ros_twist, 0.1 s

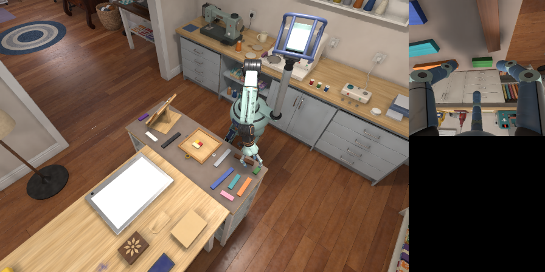R 384 323 939, 6 41 -91, -81 56 20, 81, tips 0 -49 147, 42 24 147, -42 24 147. Base. Camera 1129 563 2126, -47 -40 -79, -65 76 0

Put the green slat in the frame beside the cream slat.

twist: {linear: {x: -0.020, y: 0.075, z: -0.024}, angular: {x: -0.01, y: 0.02, z: 0.31}}
gripper: {position: 0.082}
thumb: {thumb_x: 0.000, thumb_y: 0.000, thumb_z: 0.000}
index: {index_x: 0.000, index_y: 0.000, index_z: 0.000}
middle: {middle_x: 0.000, middle_y: 0.000, middle_z: 0.000}
cmd_vel: {linear: {x: 0.000, y: 0.000}, angular: {z: 0.00}}
